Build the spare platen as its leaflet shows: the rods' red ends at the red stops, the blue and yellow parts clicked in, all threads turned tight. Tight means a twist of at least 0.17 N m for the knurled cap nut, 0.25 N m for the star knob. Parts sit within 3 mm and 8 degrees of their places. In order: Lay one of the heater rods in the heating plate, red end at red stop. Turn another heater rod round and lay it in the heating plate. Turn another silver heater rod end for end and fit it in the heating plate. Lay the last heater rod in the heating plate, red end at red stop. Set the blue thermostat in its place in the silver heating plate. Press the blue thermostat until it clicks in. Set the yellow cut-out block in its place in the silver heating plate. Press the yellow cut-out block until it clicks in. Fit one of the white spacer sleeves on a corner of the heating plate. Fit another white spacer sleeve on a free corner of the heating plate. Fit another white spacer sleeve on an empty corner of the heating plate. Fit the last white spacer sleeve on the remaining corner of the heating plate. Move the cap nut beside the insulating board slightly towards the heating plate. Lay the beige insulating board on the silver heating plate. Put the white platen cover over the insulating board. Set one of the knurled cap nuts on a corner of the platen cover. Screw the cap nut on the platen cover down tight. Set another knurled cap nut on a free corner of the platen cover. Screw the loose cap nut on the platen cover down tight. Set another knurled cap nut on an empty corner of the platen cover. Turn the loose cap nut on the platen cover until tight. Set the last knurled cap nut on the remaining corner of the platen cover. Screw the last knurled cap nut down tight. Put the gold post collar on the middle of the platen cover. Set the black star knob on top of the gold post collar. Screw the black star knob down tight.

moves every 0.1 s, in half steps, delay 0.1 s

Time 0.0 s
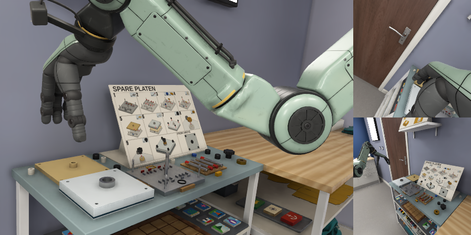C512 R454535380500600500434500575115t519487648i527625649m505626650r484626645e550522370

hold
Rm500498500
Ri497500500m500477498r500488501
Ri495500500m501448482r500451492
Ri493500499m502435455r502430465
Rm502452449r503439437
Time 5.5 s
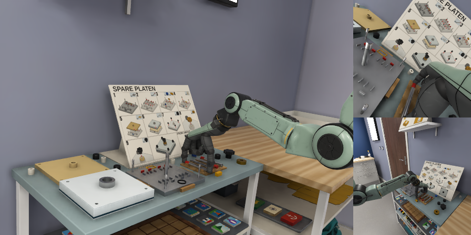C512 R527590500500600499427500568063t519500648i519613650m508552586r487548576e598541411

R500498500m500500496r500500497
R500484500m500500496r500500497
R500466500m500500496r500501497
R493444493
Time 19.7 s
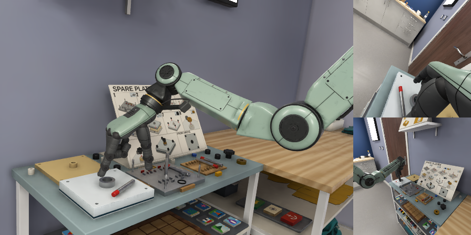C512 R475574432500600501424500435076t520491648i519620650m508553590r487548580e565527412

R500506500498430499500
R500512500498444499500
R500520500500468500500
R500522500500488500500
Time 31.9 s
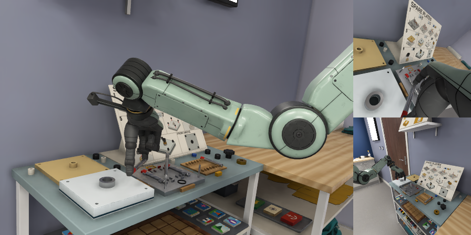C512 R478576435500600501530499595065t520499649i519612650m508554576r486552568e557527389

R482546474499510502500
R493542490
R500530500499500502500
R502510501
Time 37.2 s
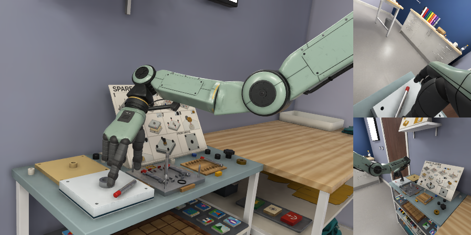C512 R475578432500600499465499406077t519491649i519621649m508552590r486549579e554516418

hold
hold
hold
R500516500501494498500
R500530500501492498500t500502500i500496501
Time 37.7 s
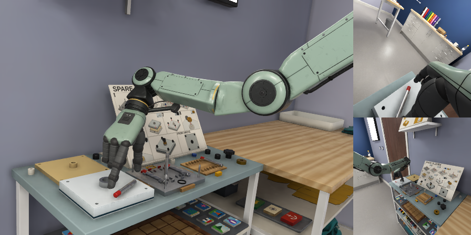C512 R475578432500600500465500406077t519491649i519621649m508552590r486549579e554515418

R500532500500494500500t500506500i500492501
R500526500
R501514498t500505500
R500504500t500505500i500496500
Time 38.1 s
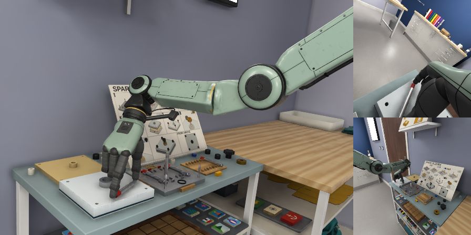C512 R475585432500600500469500405068t519496649i519614650m508552590r486549579e552513419

Rt500503501i500498501
Rt500510501i500490501m500500497r500500498
Rt500518502i501482502m500500496r500500496
Rt500520501i501480501
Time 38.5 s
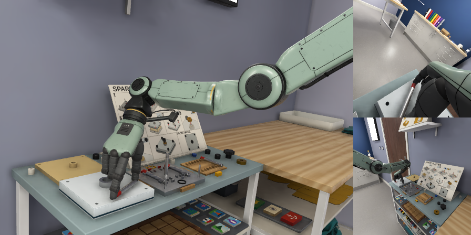C512 R475585432500600500469500405065t519498649i519613650m508552588r486549578e552513419

Rt501520501i502480501m500500496r500500497
Rm500500496r500500497
R500498500m500500496r500500497
R500482500i501481501m500500496r500501497
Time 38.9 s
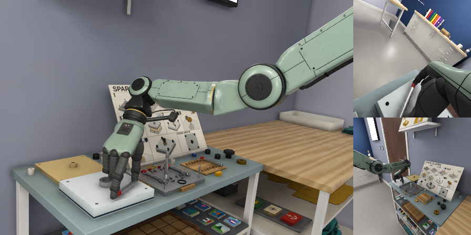C512 R475585432500600500469500405064t519499649i520612650m508553583r486549574e552513419

R502464501503502500500m500500496r500501497
R505452506504514498500
R509450514506528495500m500500497r500501497
R515462528510544493500
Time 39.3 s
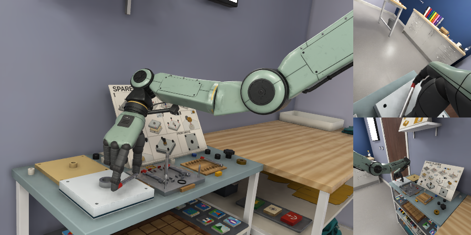C512 R476575433502600503459503409064t519499649i520612650m508553578r486550570e556518417

R519480538513558492500m500501498r500501497
R522492541517566493500
R523494544520570492500
R523498544524572495500
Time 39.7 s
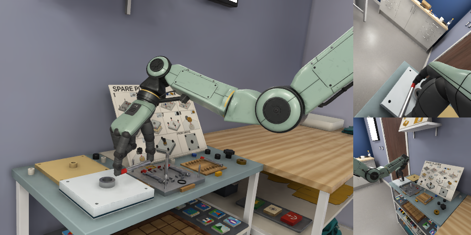C512 R481572441510599511426515435065t520499649i520612650m508553576r486551567e566527412

R523502544527572497500
R524506542529570501500
R523510544530570502500
R524514545532570503500
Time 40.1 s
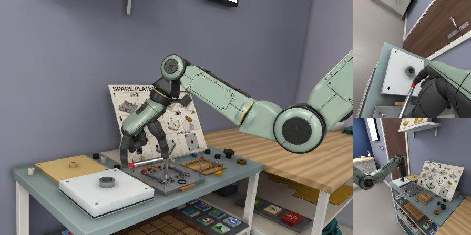C512 R487573452520596521404523487065t520499649i520612650m508554576r486551567e575535405

R523516544535568503500
R523520544535564506500
R521522542539562508500
R519530538536556509500
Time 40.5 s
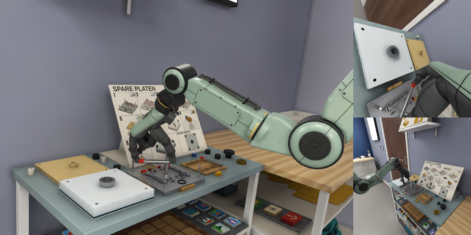C512 R493576462530590531411516542065t520499649i520612650m508554576r486551567e579538398

R517536532531546508500
R512536521524530505500
R506532509512512501500
R502522501
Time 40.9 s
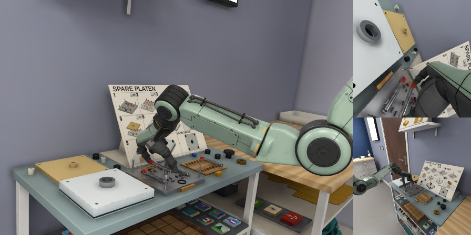C512 R496583468536585538427501568065t520499649i520612650m508554576r486551567e579539395

R500510500503500500500
hold
R500500500
hold
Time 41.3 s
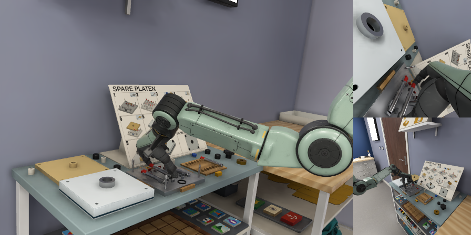C512 R496585468536585539427500569065t520499649i520612650m508554576r486551567e579539395

R500504500
R500508500500502500500
R500510500
R500510500t501518501i501483501r500501500
R500508500t500508501i500492501
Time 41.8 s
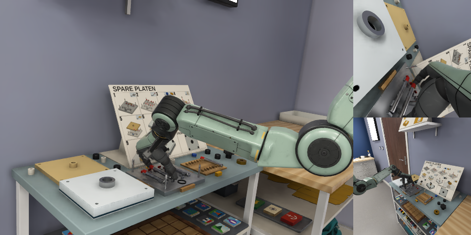C512 R496587468537585538428500569065t519499649i520612650m508554576r486551567e579539395

Rt501500500i500501500r500499500
Rt501499500r500499500
hold
Rt501499500i501500500
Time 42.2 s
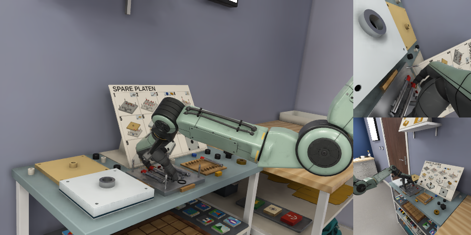C512 R496588468537585538428500569068t518497649i519614650m508554576r486551567e579539395

Rt501499500i500501500
Rt501495500i500506500m500500502r500500502
Rt501494500i501509499m500499507r500499506
Ri500506499m500498509r500499508
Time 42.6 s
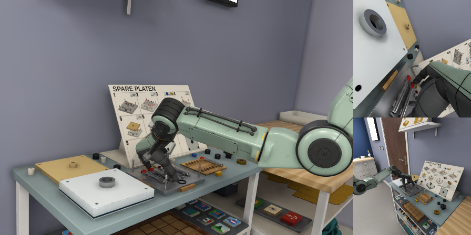C512 R496588468537585538428500569074t519493649i519619650m508553577r486551568e579539395

Rm500499509
Rm500500506r500499506
Rm500501504
Rr500499504
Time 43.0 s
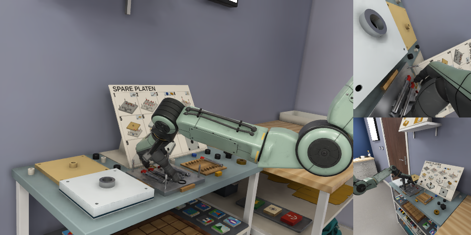C512 R496588468537585538428500569078t520490648i519622649m508552588r486549577e579539395

hold
Rm500500501
R500492500
R502484501
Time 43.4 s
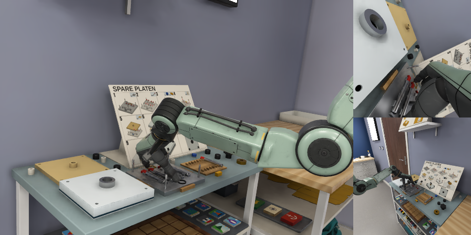C512 R496587468537585538428500569078t520490648i519622649m508552590r486548580e579539395

R500478500
R500478500
R500484500
hold
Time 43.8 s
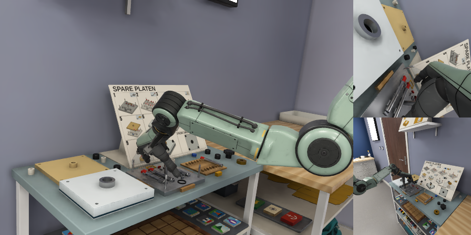C512 R496583468537585538428500569078t520490648i519622649m508552590r486548580e579539395

hold
R503484502499500502500i500499500
R507466507498500503500
R522462524494500505500
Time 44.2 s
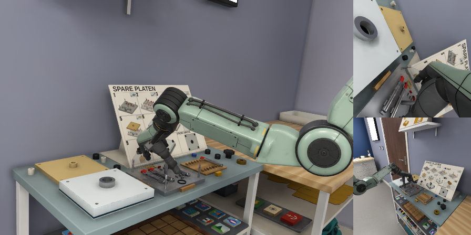C512 R497578470535586537428499569076t520490648i520617651m508552590r486548580e579539395

R540466541490500507500
R560472563485500514500i500505499
R576480582482500519500
R583488590480500518500
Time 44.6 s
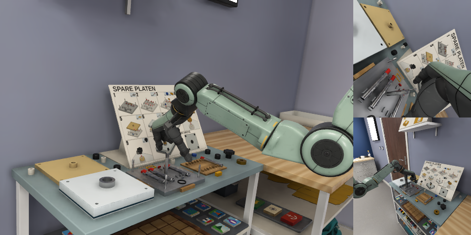C512 R509573482526592528428500569077t520490648i520620650m508552590r486548580e587541400

R582494588480500518500
R583502587479500519500
R583508587480500520500
R581516586482500519500
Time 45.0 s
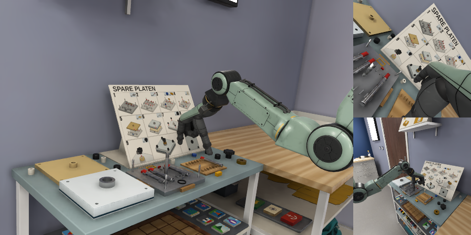C512 R527574500512598513427500569078t520490648i520621650m508552590r486548580e595540410

R580522584480500518500
R565528571484500516500
R547532551490500510500
R526532526494500505500
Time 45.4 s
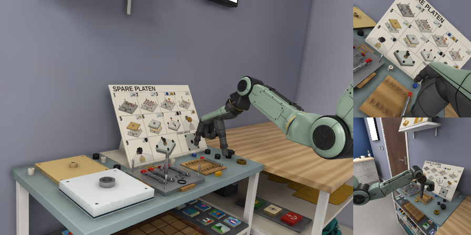C512 R541580515501600500427500568078t520490648i520621650m508552590r486548580e600537420

R510526510
R502516501
hold
hold
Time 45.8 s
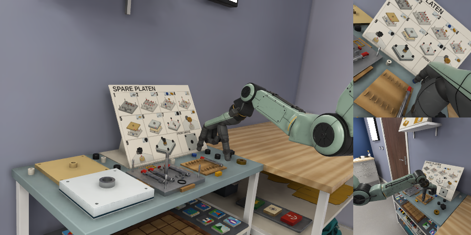C512 R542583517500600499427500568078t520490648i520621650m508552590r486548580e600537421

R500516500
R500530500502502501500t500502500i500497500
R498534499t500506500i500494500
R500528500i500494500
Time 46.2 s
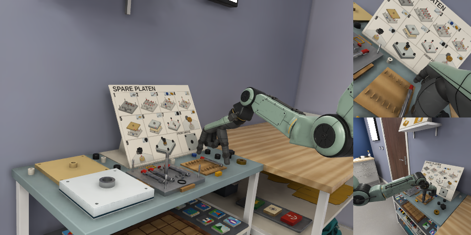C512 R542589517499600500428500569073t520493649i520618650m508552590r486548580e601538420

R500516500t500505500i500494500
Rt500505500i500494500
Rt500506500i500494500
Rt500505501i500496501
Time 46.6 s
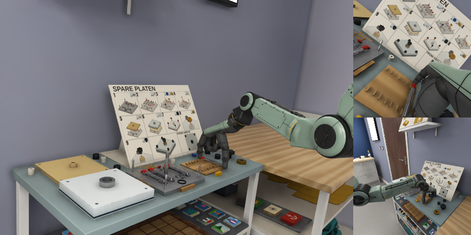C512 R542591517499600500428499569066t520497648i520612649m508552590r486548580e601538420

Rt500513502i501488502m500500497r500500497
Rt500520502i501480502m500499496r500500496
Rt500521501i501479501
Rm500500496r500500496
R500498500m500500496
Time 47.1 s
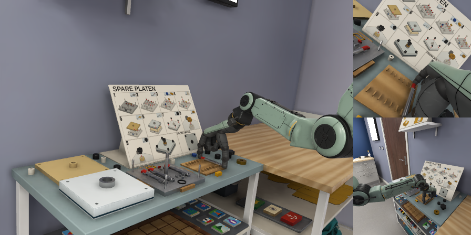C512 R542591517499600500428499569064t520498649i520612650m508552586r486548576e601538420

R500482500m500500496r500500497
R498464499m500500496r500501497
R491440491
R481428479t501520501m500500496r500501497
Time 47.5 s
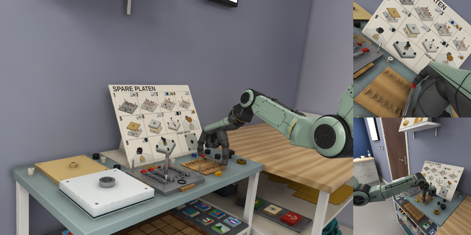C512 R541583516499600500428499569064t519499649i520612650m508552580r486549572e600538420

R460440459
R443464439m500501497r500501497
R431484425
R424496418
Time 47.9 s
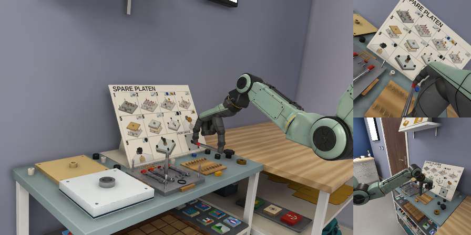C512 R532574506499600501428499569064t520499649i519612650m508553577r486550569e597539414

R419500417m500501499r500502499
R421500418
R426504422
R434514428
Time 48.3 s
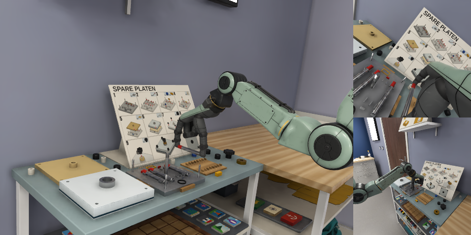C512 R514574488500600501428499569065t520499649i519612650m508554576r486552567e593541407

R451534445
R469550465
R484546484
R495530496
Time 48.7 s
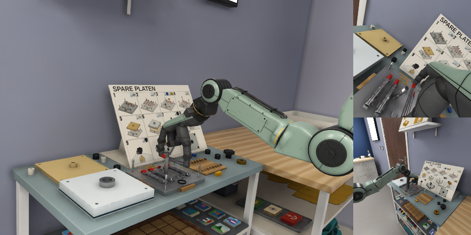C512 R504583477500600500428500569065t520499649i519612650m508554576r486552567e592542402

R500514500
hold
R502500501502500501500
hold
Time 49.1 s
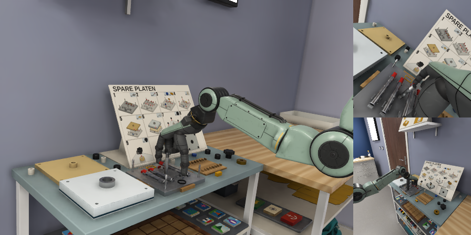C512 R504585477499600500428499569065t520499649i519612650m508554576r486552567e592542402

hold
R500504500498502499500
R501508498
R500508500
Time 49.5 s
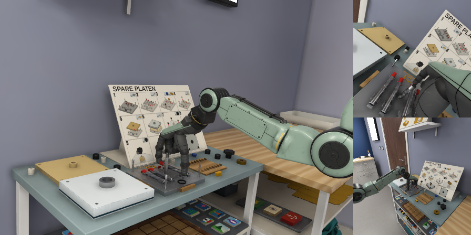C512 R504586477499600500428500570065t520499649i519612650m508554576r486552567e592542402

R500508500t501515501i501485501
Rt500505501i500495501
R502502501t500499500i500501500
hold
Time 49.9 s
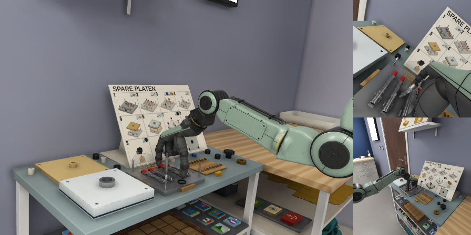C512 R504587477499600500428500570066t520498649i519612650m508554576r486552567e592542402

Ri500501500
Rt500499500
Rt500497500i500502500
Rt500493500i500507500m500499504r500498503
